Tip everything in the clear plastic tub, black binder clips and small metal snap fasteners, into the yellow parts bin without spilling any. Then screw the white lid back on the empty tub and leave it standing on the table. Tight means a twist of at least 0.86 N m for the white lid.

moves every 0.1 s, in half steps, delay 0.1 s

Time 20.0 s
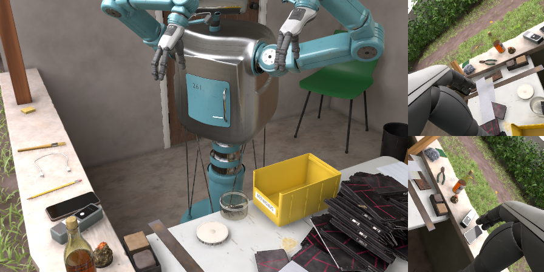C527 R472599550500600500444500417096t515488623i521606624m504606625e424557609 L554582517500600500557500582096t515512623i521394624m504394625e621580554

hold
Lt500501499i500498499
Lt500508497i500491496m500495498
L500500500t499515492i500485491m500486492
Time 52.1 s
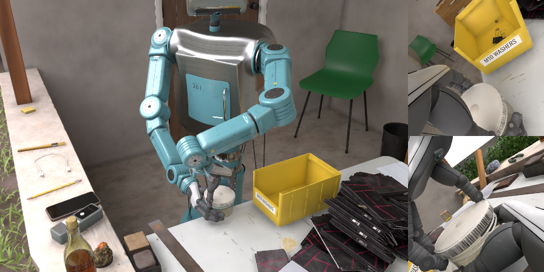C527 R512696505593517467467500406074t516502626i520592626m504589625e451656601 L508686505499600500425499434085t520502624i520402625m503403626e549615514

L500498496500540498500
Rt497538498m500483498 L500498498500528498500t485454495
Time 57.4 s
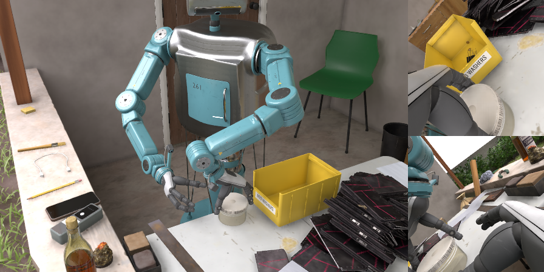C527 R491689512593517469469500405096t515488623i521606624m505606625e427653608 L518690499499600500410499457096t517513623i521391623m504392624e554614513

Lt499503498
hold
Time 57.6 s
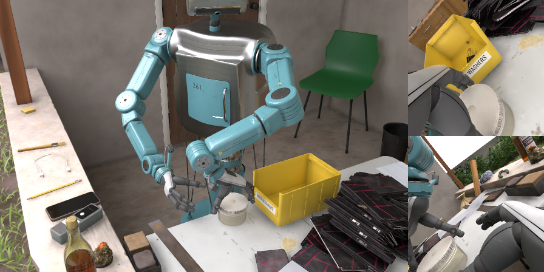C527 R491689512593517469469500405096t515488623i521606624m505606625e427653608 L518690499499600500410499457096t516518620i521388621m503388622e554614513

L500498500
L500488500
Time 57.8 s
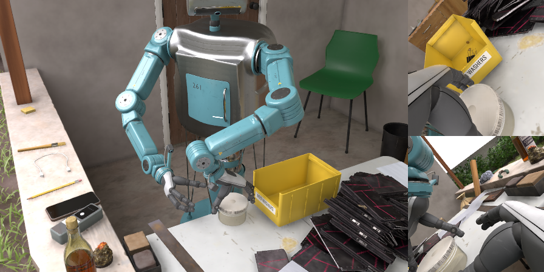C527 R491689512593517469469500405096t515488623i521606624m505606625e427653608 L518690499499600500410499457096t515518620i521388621m503388622e554614513

L500472500e502480496
L500452500e506470496
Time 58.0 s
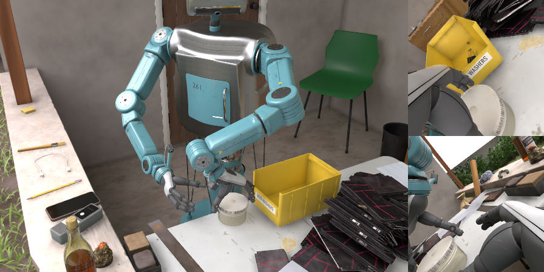C527 R491689512593517469469500405096t515488623i521606624m505606625e427653608 L518689499499600500410499457096t515518620i521388621m503388622e554614513

L500438500e510466496
L500432500e514466499
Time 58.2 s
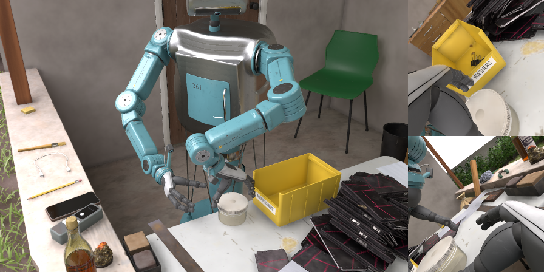C527 R491689512593517469469500405096t515488623i521606624m505606625e426653608 L518685499499600500410500457096t515518620i521388621m503388622e555611513

L500438500e508462498
L500454500e504462500
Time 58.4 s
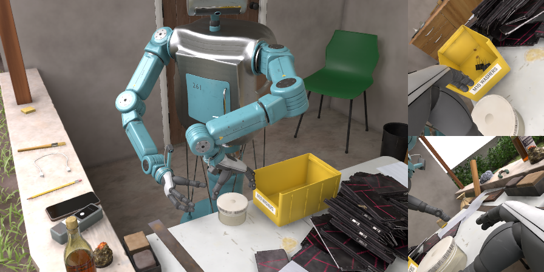C527 R491689512593517469469500405096t515488623i521606624m505606625e427653608 L518676499499600500410499457096t515518620i521388621m503388622e557607513

L500472500e500474500
L500486500
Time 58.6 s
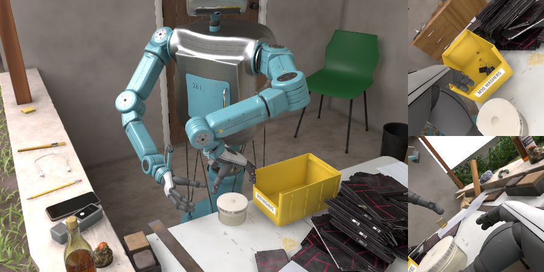C527 R491689512593517469469500405096t515488623i521606624m505606625e426653608 L518671499499600500410499457096t515518620i521388621m503388622e557603513

hold
hold
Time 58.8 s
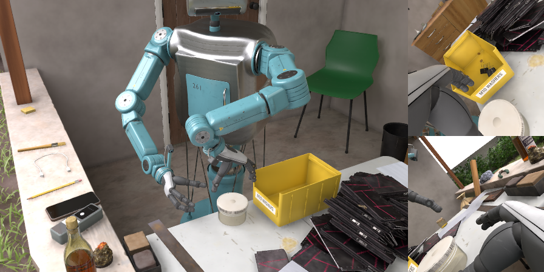C527 R491689512593517469469500405096t515488623i521606624m505606625e426653608 L518670499499600500410499457096t515518620i521388621m503388622e557601513

hold
hold
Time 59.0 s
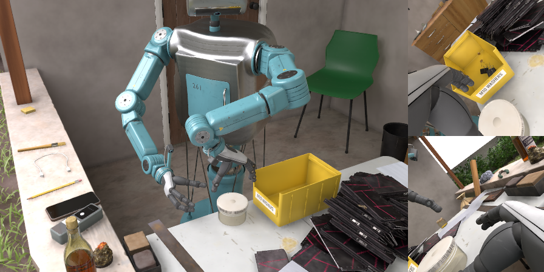C527 R491689512593517469469500405096t515488623i521606624m505606625e426653608 L518670499499600500410499457096t515518620i521388621m503388622e557601513

hold
hold
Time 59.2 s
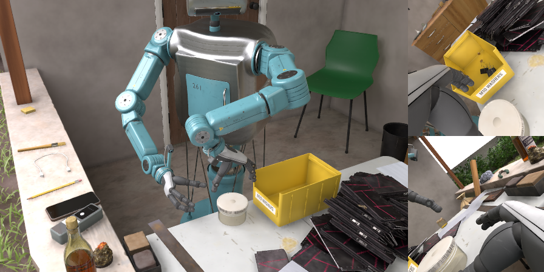C527 R491689512593517469469500405096t515488623i521606624m505606625e426653608 L518670499499600500410499457096t515518620i521388621m503388622e557601513

hold
hold
